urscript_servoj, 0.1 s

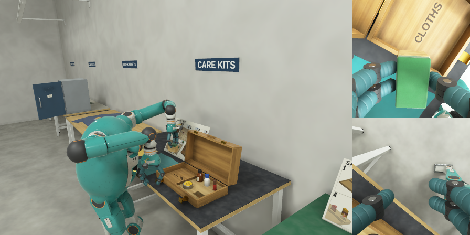R joints 80 98 -60 120 -73 91 42, 353 -359 202, 0 0 -100, -100 -1 0, 39, tips 0 -29 145, 12 28 147, -12 28 147. L joints 94 66 -64 123 -77 87 -30, 365 131 204, 5 -11 -99, -33 -94 9, 31, tips 0 25 145, 12 -23 147, -12 -23 146. Torso joints 484. Base. Camera 665 -1370 775, -17 95 -24, 99 17 -4
servoj([1.3886, 1.7142, -1.0507, 2.0937, -1.2793, 1.5846, 0.7255]) # right
rq_move(176) # right
set_thumb([0.000, -0.029, 0.145]) # right
set_index([0.012, 0.028, 0.147]) # right
set_middle([-0.012, 0.028, 0.147]) # right
servoj([1.6398, 1.1530, -1.1225, 2.1518, -1.3423, 1.5133, -0.5255]) # left
rq_move(192) # left
set_thumb([0.000, 0.025, 0.145]) # left
set_index([0.012, -0.023, 0.147]) # left
set_middle([-0.012, -0.023, 0.146]) # left
set_torso([0.484])
set_base([0.000, 0.000, 0.0000])

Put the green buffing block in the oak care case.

servoj([1.3875, 1.7145, -1.0509, 2.0945, -1.2787, 1.5834, 0.7258]) # right
rq_move(174) # right
servoj([1.6733, 0.9917, -1.1370, 2.0525, -1.4013, 1.5156, -0.6932]) # left
rq_move(222) # left
set_thumb([0.000, 0.013, 0.142]) # left
set_index([0.012, -0.013, 0.144]) # left
set_middle([-0.012, -0.016, 0.144]) # left
